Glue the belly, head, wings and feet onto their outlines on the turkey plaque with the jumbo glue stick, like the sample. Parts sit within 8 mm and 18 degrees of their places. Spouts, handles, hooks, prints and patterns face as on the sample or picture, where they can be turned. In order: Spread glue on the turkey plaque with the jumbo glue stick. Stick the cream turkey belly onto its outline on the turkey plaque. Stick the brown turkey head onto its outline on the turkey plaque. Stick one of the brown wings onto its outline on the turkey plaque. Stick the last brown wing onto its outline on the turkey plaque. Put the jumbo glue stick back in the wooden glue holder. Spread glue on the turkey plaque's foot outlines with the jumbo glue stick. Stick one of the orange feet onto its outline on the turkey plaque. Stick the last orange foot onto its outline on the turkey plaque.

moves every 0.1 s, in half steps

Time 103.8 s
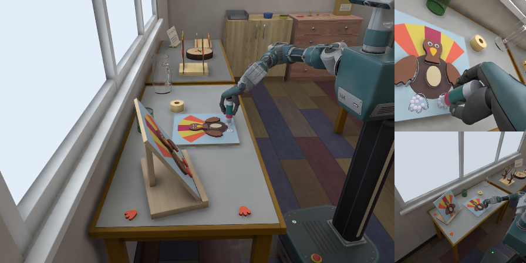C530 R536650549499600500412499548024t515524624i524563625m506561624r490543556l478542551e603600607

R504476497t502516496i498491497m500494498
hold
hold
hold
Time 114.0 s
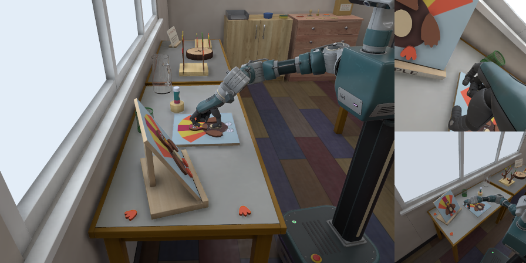C530 R508638491499600501401499515027t516517606i516576608m506544574r490540566l479539560e565609563

R548520366498486499500e476516408
R547520365498486499500e481516402
R548524366500486500500e486514397
R548526366500486500500e492512394
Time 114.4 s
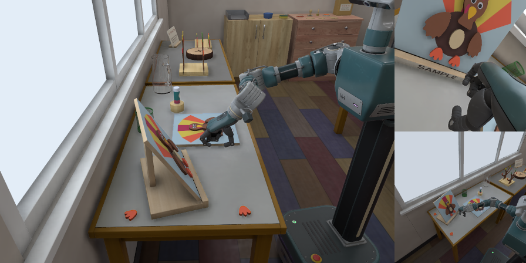C530 R519643461500600501400500504027t516517606i516576608m506544574r490540566l479539560e560612543

R547526367500486500500e499512393
R547526367499486502500e506510392
R547530367499486502500e514508391
R547532367499486502500e520502392
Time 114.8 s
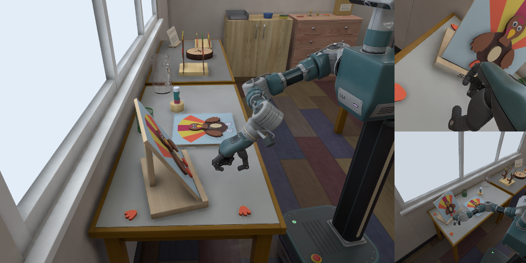C530 R528649434499600501400499494027t516517606i516576608m506544574r490540566l479539560e561614520

R547540369500486500500e519480393
R544548379500486500500e520468401
R531550410e523484427
R519550447497494501500e521508452
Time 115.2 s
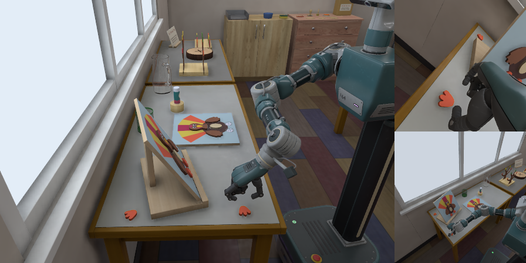C530 R535657414499600501401500487027t516517606i516576608m506544574r490540566l479539560e566610500

R508534479
R503512495
R502500501
hold
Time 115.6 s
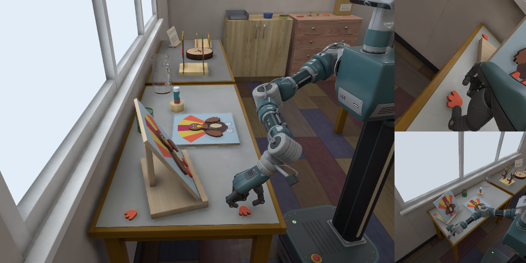C530 R536662411499600500401499485027t516517606i516576608m506544574r490540566l479539560e567612498

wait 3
R501500503
hold
R501500503
hold
hold
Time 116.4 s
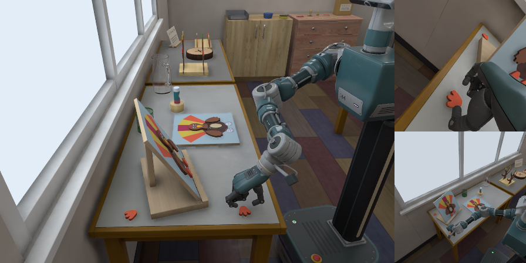C530 R536662411499600500401499485027t516517606i516576608m506544574r490540566l479539560e567612499

R505518498
R506534496500502500500
R506540496
R503530499t500503500i500497500
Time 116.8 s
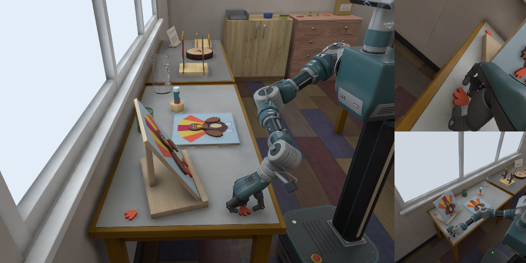C530 R536667411499600500401499486027t516517606i516576608m506544574r490540566l479539560e569615498

R502518501t501505500i501495500
R502508501i501495500
Ri501495500
Rt500502500i500498500
Rt500499499i500498499
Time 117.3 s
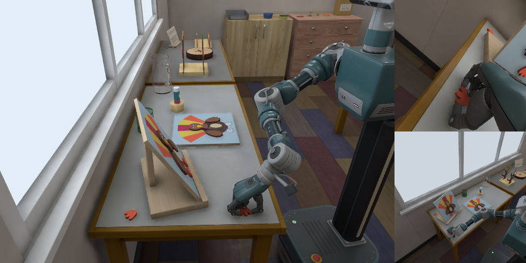C530 R536670410499600500401499486020t517522607i517571608m506544574r490540566l479539560e569616497

R502498501t499501499i500497498m500500498r500500498l500500498
R502490501t500504499i501495498m500500497r500500497
R500480504500498500500m500500497r500500497l501500497
R501464516500494500500t501506499i501494499m500500497r500500497
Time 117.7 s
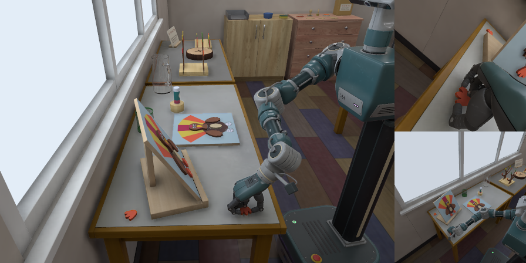C530 R536669410499600500401499486020t516522606i517570607m506544572r490540564l478539558e569615498

R502456537500488500500i501493499m500500497r500500497l501501498e472480548
R502456577500474500500m500500497r500500497l500500498e457480601
R501464616500462500500t500506498m500500497r500500497l500500498e454486647
R503476640501454498500e465490675
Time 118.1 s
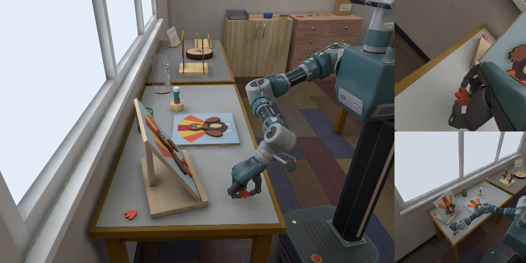C530 R536661421499600500404499474019t517522607i517569608m506544568r490540560l479540555e561612516

R504482642501452498500m500500497r500501497l500501498e483486679
R504488640501452498500e502484677
R504490640501452498500i501493497m500500497l500501498e519476674
R504494640501452498500e534470666
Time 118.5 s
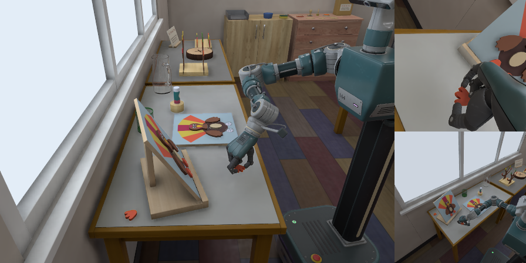C530 R536657449499600500417499444019t517522607i517569608m506544565r490541557l479541553e561609551

R503494640501452498500m500501498r499501499l500501498e549466658
R504498638499452497500e562464646
R504496638499452497500
R505500639501452498500r500502499
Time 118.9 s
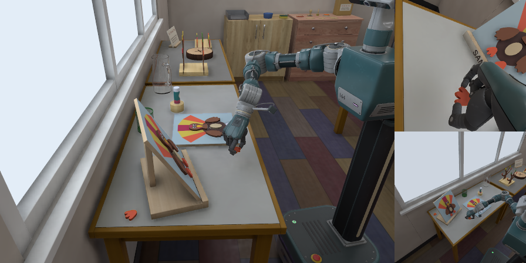C530 R537656481500600500444499417020t517522607i517569608m506545562r490542556l478542551e572601581

R503500640500452500500
R503502640500450500500
R501502639500450500500
R502506637501450498500
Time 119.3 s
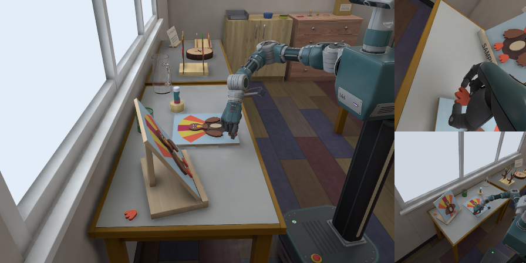C530 R537656506499600499470499405020t517522607i517569608m506545562r490543556l478542550e588596599

R504510631501454498500
R503514606499462497500
R503516575500472500500
R502512537500484500500
